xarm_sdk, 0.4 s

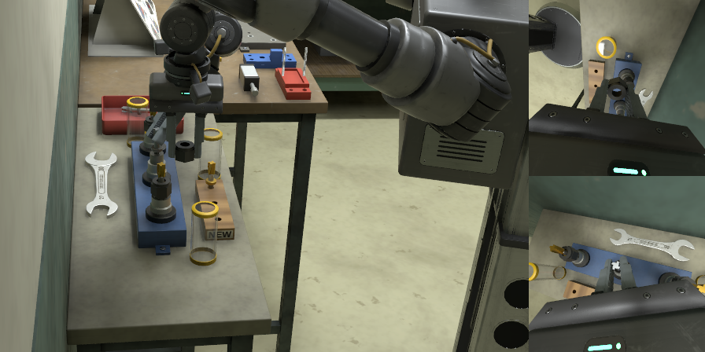R 551 58 129, 44 43 -79, 71 -71 0, 13. L 471 190 178, 0 0 -100, 97 23 0, 29. Base. Camera 211 1352 786, 10 -87 -48, -99 -15 7
right.set_servo_cartesian([550.9, 58.4, 129.4, 179.9, -38.1, 44.9])
right.set_gripper_position(99)
left.set_servo_cartesian([470.9, 189.7, 177.5, -179.9, 0.1, 103.5])
left.set_gripper_position(227)
base.move(0.0, 0.0, 0.0)

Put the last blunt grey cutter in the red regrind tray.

right.set_servo_cartesian([553.3, 48.9, 200.7, 180.0, -36.5, 45.4])
right.set_gripper_position(3)
left.set_servo_cartesian([470.5, 189.7, 178.0, -179.9, 0.1, 103.5])
left.set_gripper_position(0)
base.move(0.1, 0.0, 0.0)
